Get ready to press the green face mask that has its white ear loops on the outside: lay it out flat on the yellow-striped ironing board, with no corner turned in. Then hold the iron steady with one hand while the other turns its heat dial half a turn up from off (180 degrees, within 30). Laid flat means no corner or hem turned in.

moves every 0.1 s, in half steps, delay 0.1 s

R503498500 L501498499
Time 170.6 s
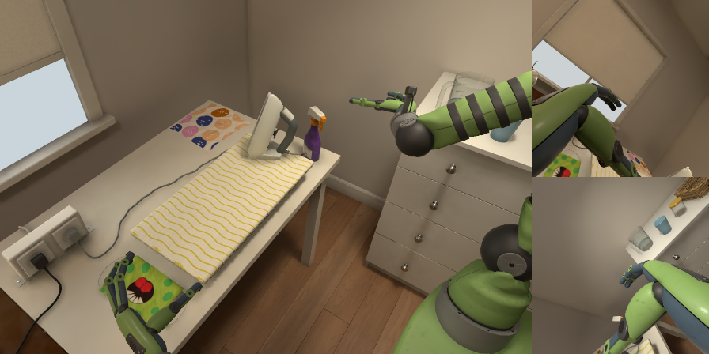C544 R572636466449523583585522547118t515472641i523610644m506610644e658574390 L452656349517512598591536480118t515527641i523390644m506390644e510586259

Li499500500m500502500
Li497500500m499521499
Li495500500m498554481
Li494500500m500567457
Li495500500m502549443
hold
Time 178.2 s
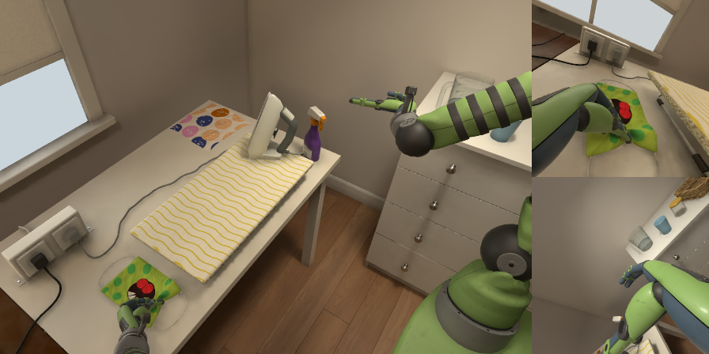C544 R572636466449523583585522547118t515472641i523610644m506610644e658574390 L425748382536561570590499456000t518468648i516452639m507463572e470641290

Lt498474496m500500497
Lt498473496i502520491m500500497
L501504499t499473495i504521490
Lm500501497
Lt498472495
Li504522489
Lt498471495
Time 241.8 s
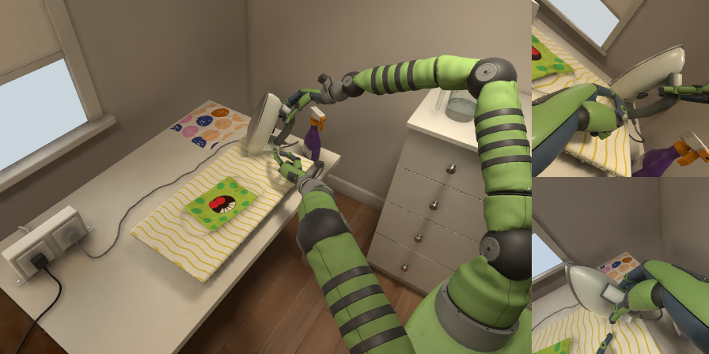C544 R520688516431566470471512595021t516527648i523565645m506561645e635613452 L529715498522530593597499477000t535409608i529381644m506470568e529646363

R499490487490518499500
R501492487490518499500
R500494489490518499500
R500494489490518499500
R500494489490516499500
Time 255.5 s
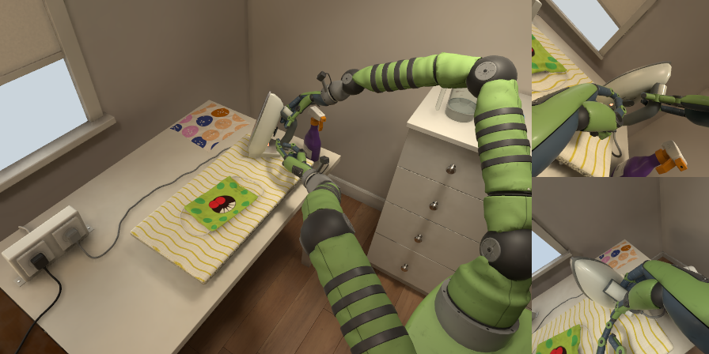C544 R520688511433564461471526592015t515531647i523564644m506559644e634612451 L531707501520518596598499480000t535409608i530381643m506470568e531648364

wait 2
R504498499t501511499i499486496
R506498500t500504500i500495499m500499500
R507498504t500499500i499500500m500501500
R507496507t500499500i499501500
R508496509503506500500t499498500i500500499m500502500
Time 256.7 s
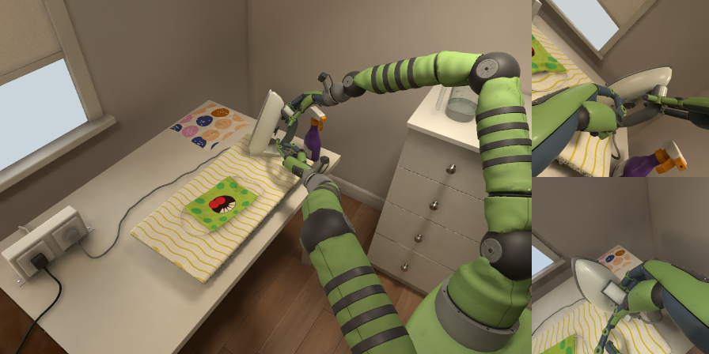C544 R522688514430565471481522596040t514517647i523574644m506570644e633608448 L532707501520518596598499480000t535409608i530381643m506470568e531648364

R501496493516534499500t500492499i500503500m500505500
R501494493514534500500t500500499i500497500
R501494493514530500500t500501500i500495500m500498501
R501494493511524500500
R501494496510516499500m500499500
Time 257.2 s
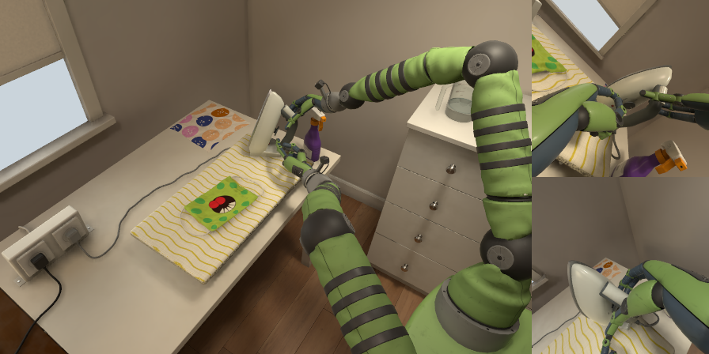C544 R521688514426567493503513599058t515505646i523578644m506577644e620596437 L531707501520518596598499480000t535409608i530381643m506470568e531648364

R503494497504510499500
R501496499
hold
hold
hold
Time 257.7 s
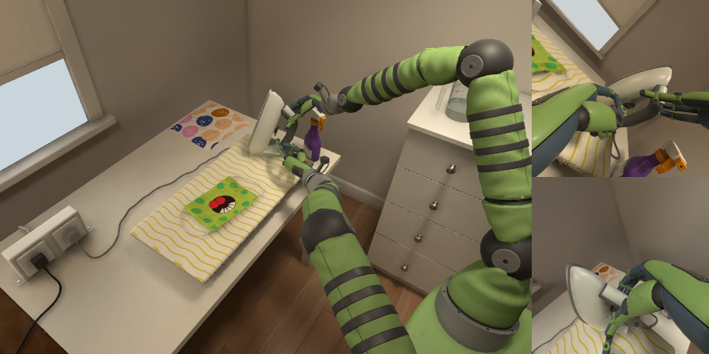C544 R522688514426567499509510599057t515505646i523577644m506577644e614593432 L531707501520518596598499480000t535409608i530381643m506470568e531648364

R500498500500502500500t500504500i500496500m500496500 L500494500503502503500
R501496504500506500500t500505500i500495500m500495500 L501494504503504506500
R501496507500508500500t500505500i500495500m500495500 L500492508506504509500
R501494507503508500500t500505500i500495500m500495500 L500492511506504511500
Rt500505500i500495500m500495500 L500490511506506511500
Rt500505500i500495500m500495500 L501490513507506513500
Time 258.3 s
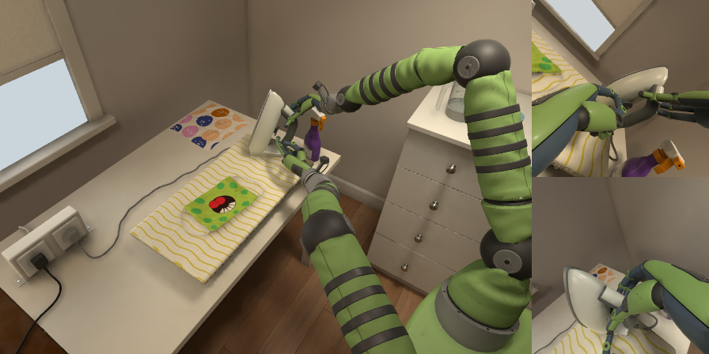C544 R522688516426567502512510599043t515512646i523571644m506571644e612593430 L531706503521516596598504478000t535409608i530381643m506470568e532649365

R501498499500502500500t499505500i500495500m500495500 L500490514506506511500
Rt499500500i501500500m500495500 L501492518506506511500
R500498497t500505500i500497499m500499499 L498490521
Rt501518501i499490497m500496498 L500492523503502506500
Rt501530499i498483494m500492496 L500492523
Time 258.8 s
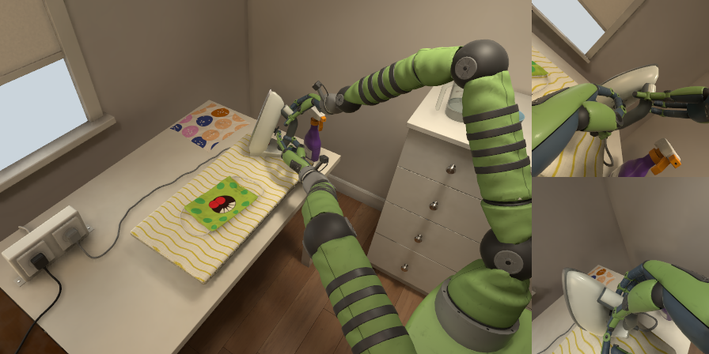C544 R522687516426567503514510599035t515516647i523567644m506565644e611593430 L531704506523515596596512475000t535409608i530381643m506470568e533653366

Rt502531498i498482493m500490496 L501492521
Rt502529498i497479493m499488496
Rt502527498
Rm499486495
Ri498478492
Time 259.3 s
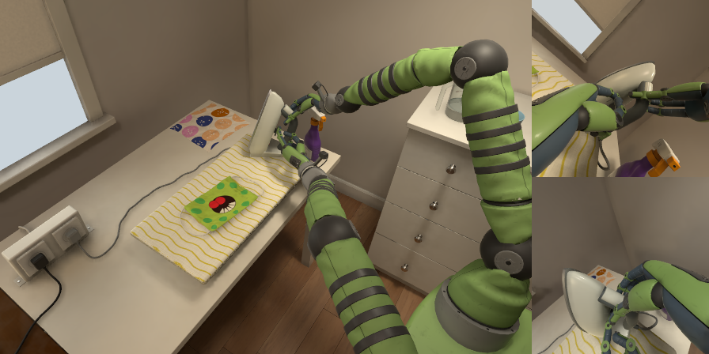C544 R521687516426567504514510599025t515526648i523567644m506567644e610593429 L532704510524515596596513475000t535409608i530381643m506470568e536657367

hold
hold
L497498508503494500500
R501500496 L494498520500490500500
R501502496 L493502521500490500500
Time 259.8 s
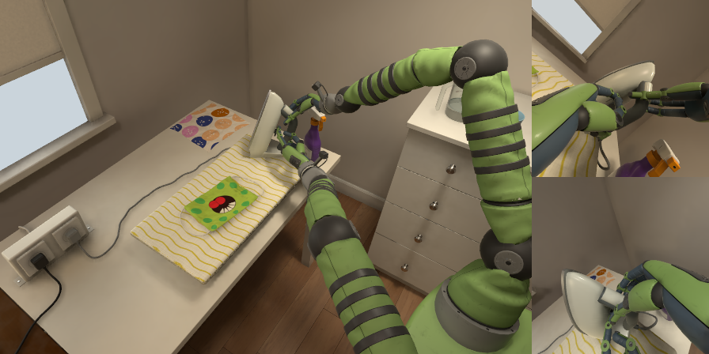C544 R521687516426567504514509599025t514527648i524566644m506567644e610593430 L531703511523514596596513475000t535409608i530381643m506470568e536657367

R500502494 L493506516
R500504494 L493510507
R500504494 L493514501
L494516500i499499500
Rt503523497m500486494 L494516500i497498500
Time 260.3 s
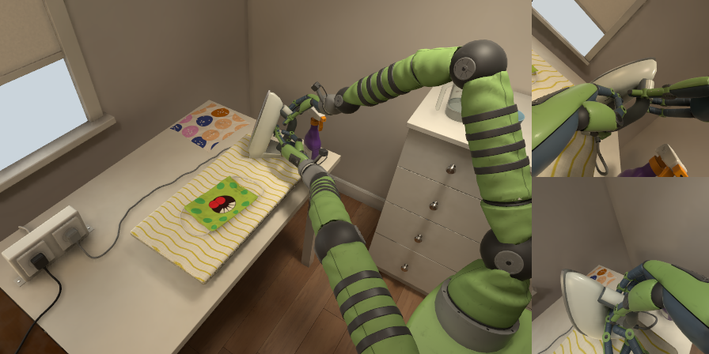C544 R521688516426567504513509599024t515527648i524566644m506567644e610593430 L530705514519514597597514480000t535409608i532383644m506470568e540663369

L494514500
hold
L499510499
Li494497499
R506502497
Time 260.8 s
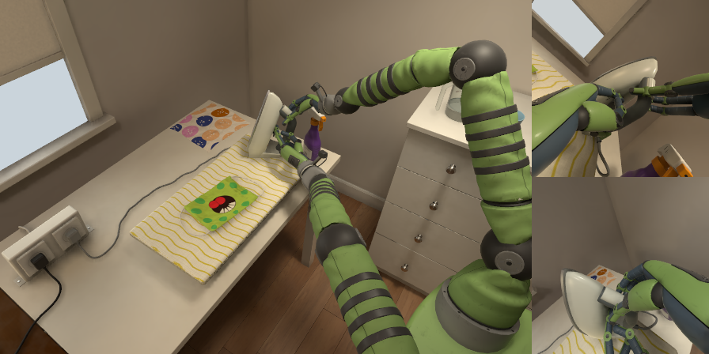C544 R520688516426567504513509599025t516526648i524567644m507567644e609593430 L529706514518513597597516480000t535409608i534382644m506470568e541665369

Li493498500
L499508499i492498500
L497512503
L497514506i491498499
L499516510i491498499
L500516511i490498499
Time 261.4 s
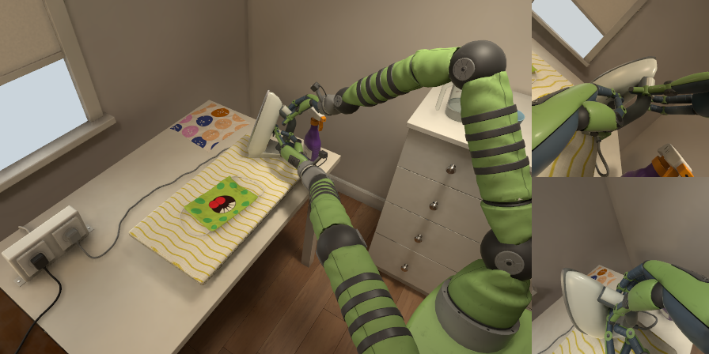C544 R520688516426567504513509599025t516526648i524567644m507567644e609593430 L529706515518513598597516480000t535409608i534381644m506470568e541667369

R507502496 L500514514i489499500
L500514514
L500514514i488499500
L501510510i487499500
L506500503i487499500
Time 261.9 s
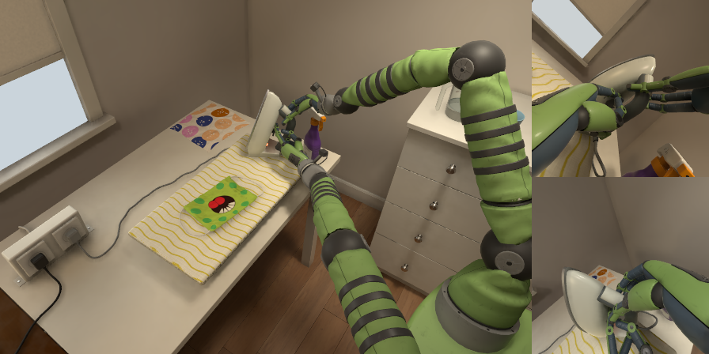C544 R520688516426567504513509599026t517526648i524567644m507567644e609593430 L529706518517513598597517481000t535409608i533381643m506470568e545672370

L510488499i487499500
R510500496 L514480494i487500500
R508498497 L517480486t500501501
R510498499 L516486468
R508496500 L510494451496500490500i497501500
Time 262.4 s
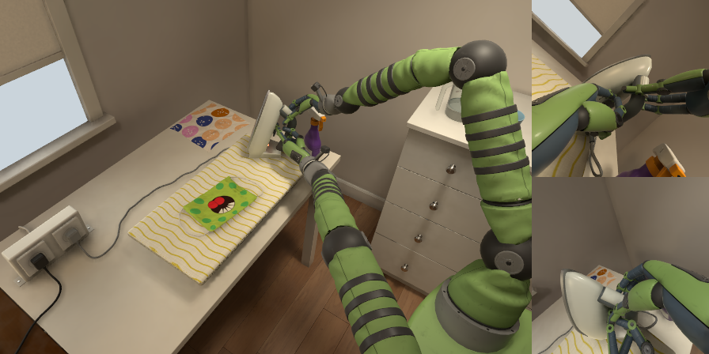C544 R521688516426567504513509599025t516526648i524567644m507567645e610593430 L531704518518514597597516480000t535409608i523379643m506470568e544668370

L505500439492494483500i499501500
Rt504524498i496478492 L502510442489488477500i501500500e473432487
L497530455487488476500i500501500
L493546476489490480500i500502500
L487552499i504501500
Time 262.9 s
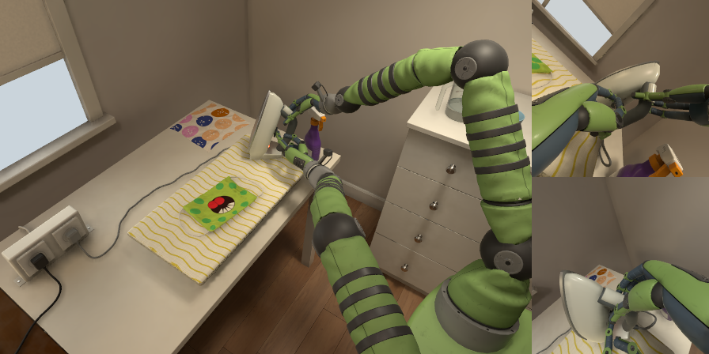C544 R521687516426567503513510599024t515527648i524566645m507567645e611593430 L532705508515517597599506484000t535409609i523380643m506470568e538654368

L484552518i506500500
L487546532i505500500
L491534534
L497518523i501500500
L499506510
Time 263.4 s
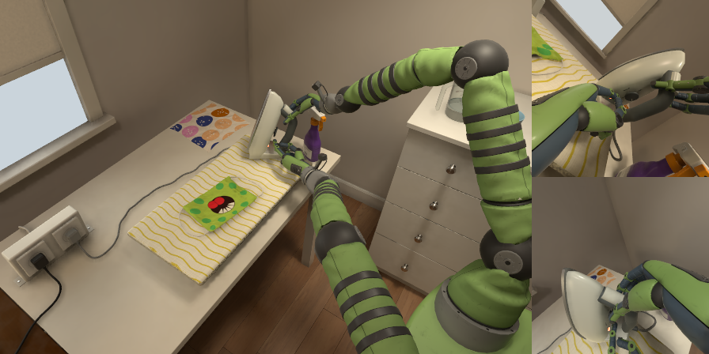C544 R521687516426567503513510599024t516528648i524567645m507567645e611593430 L529715512514519597599500486000t535409609i529381643m506470568e541665369

hold
hold
hold
R503502497 L489486497500494500500
R501504496 L479476498500488500500
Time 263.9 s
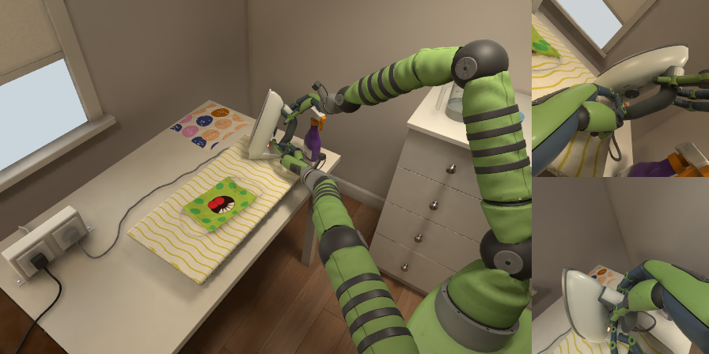C544 R521687516426567503513510599024t516528648i524567645m507567645e611593430 L529716514513519597599500486000t535409609i529381643m506470568e542668370

R500504494 L482468498500488500500
R499504493 L492470500
R500502494 L497472497
R500498494 L499474493i502496499
Rm499492497 L499478487
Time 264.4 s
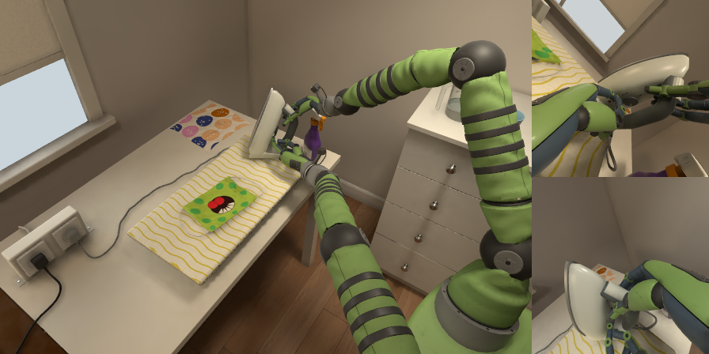C544 R520689515426567503513510599017t517531648i523564644m506562643e610593430 L527712514508519598600499492000t535409609i528386645m506470568e543667370

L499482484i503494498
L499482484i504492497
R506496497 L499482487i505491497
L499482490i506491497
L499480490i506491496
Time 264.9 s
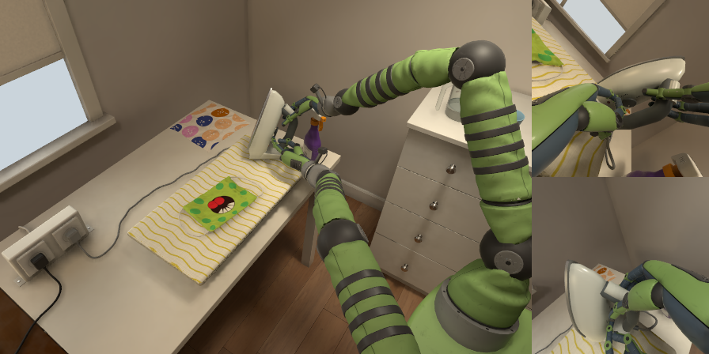C544 R520689515426567503513510599016t517531648i522564644m506561643e609593430 L527710512509520598600498491000t535409609i527384645m506470568e541662369

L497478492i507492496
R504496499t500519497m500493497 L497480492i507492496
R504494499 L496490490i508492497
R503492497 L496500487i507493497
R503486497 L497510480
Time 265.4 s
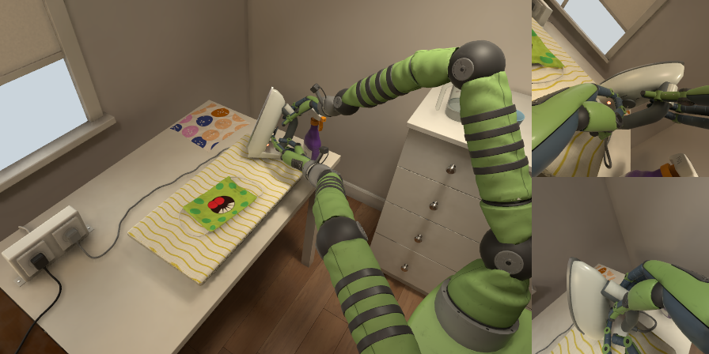C544 R520689515426567503513510599017t518531648i522564644m506561643e609593429 L528709511508520598600498492000t535409609i530381644m506470568e540659369

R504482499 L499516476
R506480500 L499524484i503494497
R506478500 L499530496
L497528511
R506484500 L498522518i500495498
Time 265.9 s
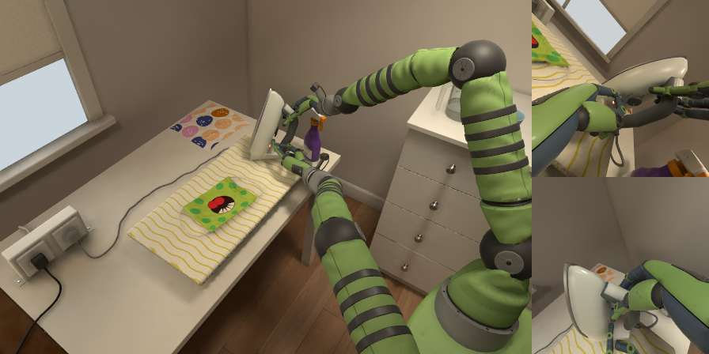C544 R520688515427568502513511599017t516531648i522564644m506561643e609593429 L528713509508519598600500492000t535409609i535380643m506470568e540660369

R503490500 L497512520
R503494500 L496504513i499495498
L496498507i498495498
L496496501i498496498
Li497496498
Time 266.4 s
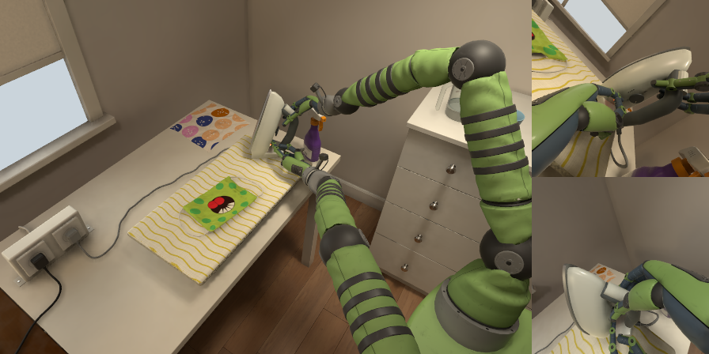C544 R520689515427568503514510599017t515531648i522564644m506561643e609593429 L528716512508519598600500492000t535409609i533380643m506470568e543667370

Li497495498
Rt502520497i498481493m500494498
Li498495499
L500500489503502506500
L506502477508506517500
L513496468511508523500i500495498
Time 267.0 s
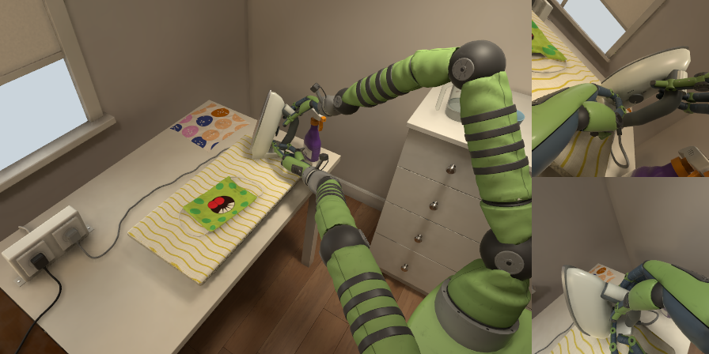C544 R520689515426568503514510599017t514531648i522564644m507561643e609593429 L528716512508519598600501491000t535409609i528380644m506470568e543668370

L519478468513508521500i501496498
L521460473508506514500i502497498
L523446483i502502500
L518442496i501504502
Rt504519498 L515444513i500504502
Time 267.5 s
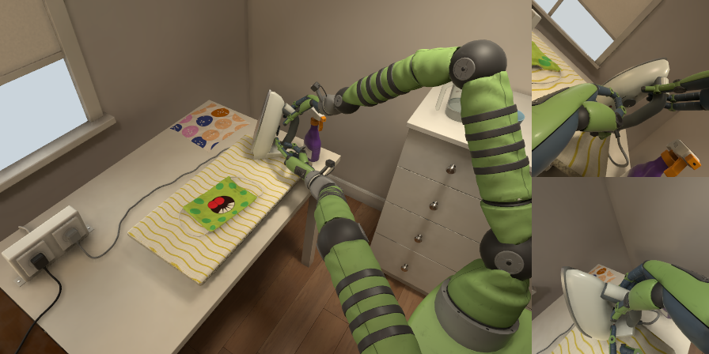C544 R521688515426567503514510599016t514531648i522564644m507561643e609593429 L532710507510514598598513488000t535409609i530378642m506470568e541661369

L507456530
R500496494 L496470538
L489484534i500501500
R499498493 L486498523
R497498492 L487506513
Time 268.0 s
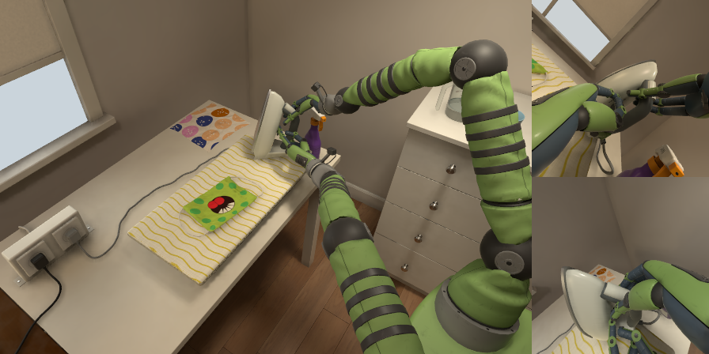C544 R521688515426567503514510599015t515533648i522565644m507561643e609592429 L532704513510514598598513488000t535409609i530382644m506470568e544661370

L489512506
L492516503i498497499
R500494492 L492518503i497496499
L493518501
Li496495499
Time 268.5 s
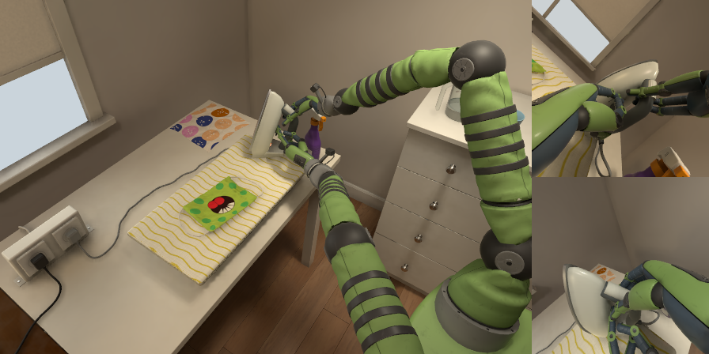C544 R520688515426567503514510599015t515533648i522565644m507561644e609593429 L531705515509513599598515489000t535409609i534384644m506470568e546666370

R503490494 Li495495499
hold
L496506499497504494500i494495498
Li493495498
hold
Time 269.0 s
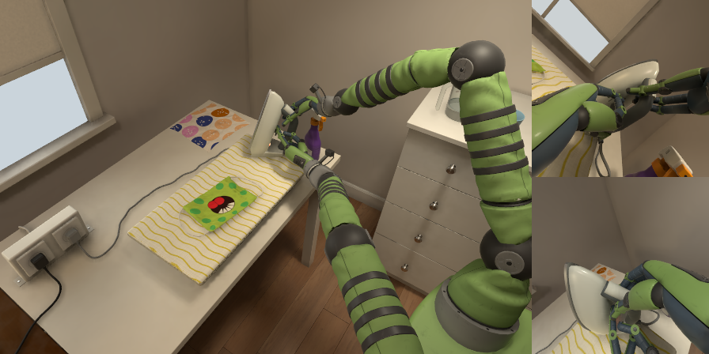C544 R520689515426567503514511598015t515533648i522565644m507561644e609593429 L531706515509513599598516489000t535409609i534383644m506470568e546668371

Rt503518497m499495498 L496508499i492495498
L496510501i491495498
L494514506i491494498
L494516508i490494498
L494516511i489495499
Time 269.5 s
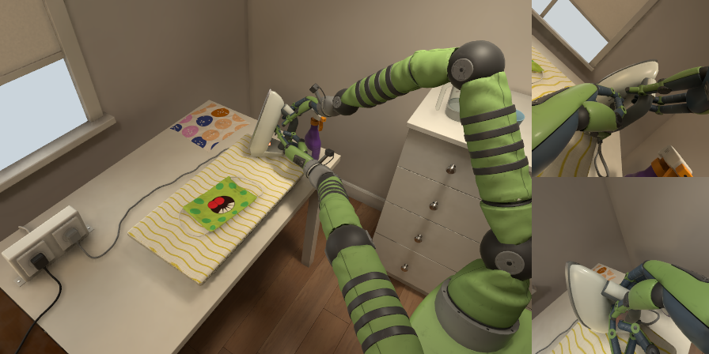C544 R520689515426567503514511598015t516534648i522566644m506561644e608593429 L530706516509513599598517489000t535409609i533382643m506470568e547668371

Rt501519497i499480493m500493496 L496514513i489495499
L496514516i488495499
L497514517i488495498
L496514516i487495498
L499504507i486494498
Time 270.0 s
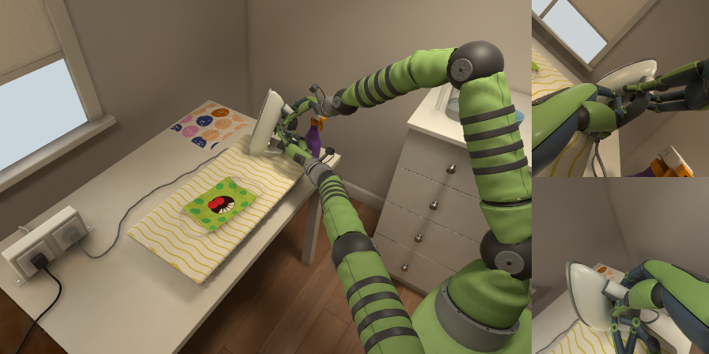C544 R519689515426567503514511598015t516536647i523568644m506563644e608593429 L531706519508512599598518489000t535409609i533382644m506470568e551676371

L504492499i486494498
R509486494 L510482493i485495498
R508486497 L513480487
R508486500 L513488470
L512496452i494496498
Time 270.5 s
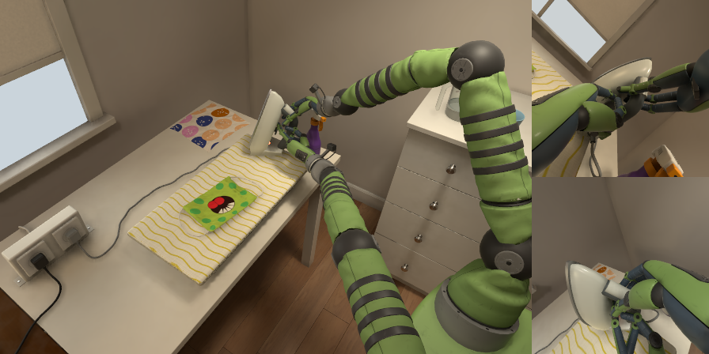C544 R520689515426568503514511598014t515535647i523567644m506562643e609593429 L533703519510513599598516488000t535409609i522379643m506470568e551673371

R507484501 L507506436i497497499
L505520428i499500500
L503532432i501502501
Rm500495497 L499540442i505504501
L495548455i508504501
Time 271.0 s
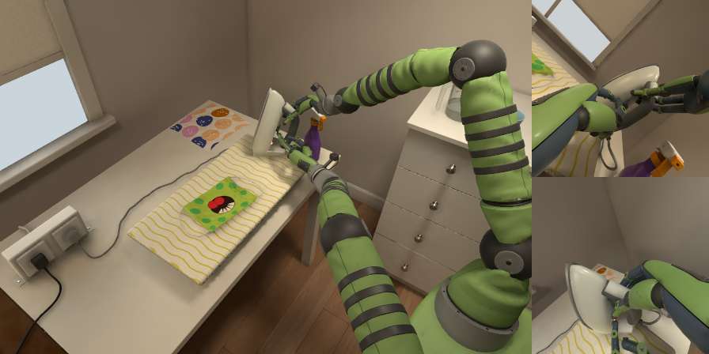C544 R520688515426567503514511598013t515535647i523566644m506561643e609593429 L534707508511514598598514487000t535409609i521377642m506470568e542658369

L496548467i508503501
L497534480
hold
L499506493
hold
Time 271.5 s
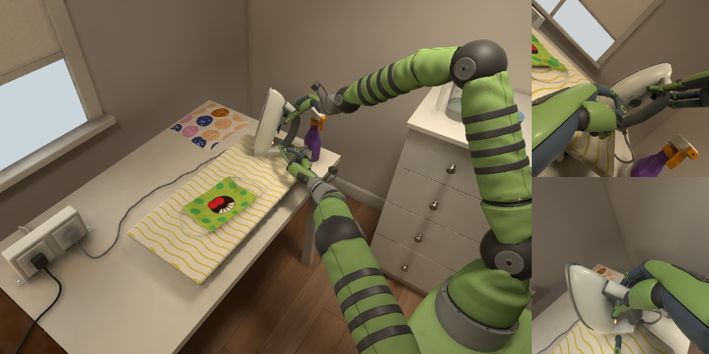C544 R521688515426567503514511598013t515536647i523566644m506561642e610592429 L533714503511514598598513487000t535409609i530381643m506470568e539658369

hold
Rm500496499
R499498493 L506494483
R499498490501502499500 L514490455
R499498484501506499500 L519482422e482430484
